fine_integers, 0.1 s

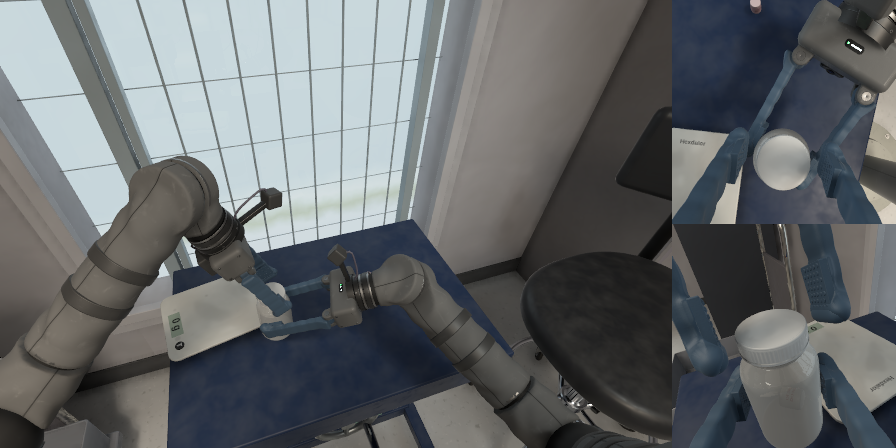R 500 -36 887, 26 91 -31, 96 -28 0, 54. L 500 -43 952, 4 -37 -93, -99 -12 0, 64. Camera 100 -26 1435, 72 -24 -65, -31 -95 0
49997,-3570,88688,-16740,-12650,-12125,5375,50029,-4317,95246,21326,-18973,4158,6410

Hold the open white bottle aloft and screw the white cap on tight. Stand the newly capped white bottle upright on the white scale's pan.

50102,-3603,88589,-16668,-12711,-12073,4793,50069,-4312,95250,21135,-19139,4119,6991
